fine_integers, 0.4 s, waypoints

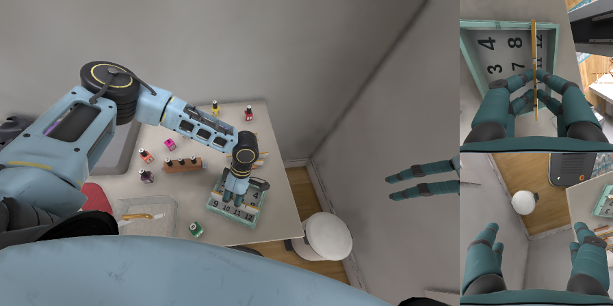R 321 -365 295, 0 0 -100, 0 100 0, 112, tips 19 -66 131, 19 66 131, -19 66 131, -19 -66 131. L 295 25 56, -34 5 -94, -92 17 35, 0, tips 19 4 130, 19 -9 131, -19 -8 130, -19 6 130. Base. Camera 120 -13 641, 51 14 -85, 23 -97 -2
32119,-36482,29550,19,-31398,-27,11170,1858,-6594,13112,1857,6577,13119,-1857,6575,13119,-1857,-6580,13117,29469,2547,5610,18457,-22120,-3820,0,1864,439,12998,1857,-867,13051,-1857,-756,13041,-1857,565,12994,0,0,0

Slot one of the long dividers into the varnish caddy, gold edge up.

32097,-36495,29537,29,-31407,-55,11170,1858,-6583,13117,1857,6567,13123,-1857,6567,13123,-1857,-6567,13123,29695,2444,5151,18618,-22309,-3502,0,1857,-2360,10968,1857,3228,9555,-1857,3241,9679,-1857,-3138,9796,-6,-7,1
